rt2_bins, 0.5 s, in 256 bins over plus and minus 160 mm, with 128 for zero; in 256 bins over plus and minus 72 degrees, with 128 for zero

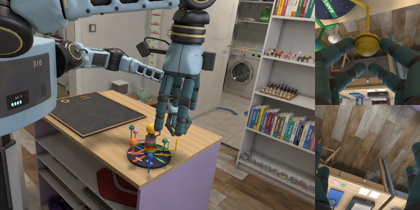R 563 -93 1217, 0 0 -100, 0 100 0, 112, tips 19 -66 131, 19 66 131, -19 66 131, -19 -66 131. L 490 438 916, 30 -27 -92, 66 75 0, 30, tips 18 22 131, 19 -24 131, -19 -10 127, -19 9 127. Base. Camera 643 -544 1400, -24 90 -35, 95 29 9

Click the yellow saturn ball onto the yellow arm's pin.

0 128 128 128 128 128 128 0 128 128 128 128 128 128 128 128 128 128 128 128 128 128 113 128 128 128 220 128 128 128 128 128 128 128 128 128 128 128 128 128 128 128
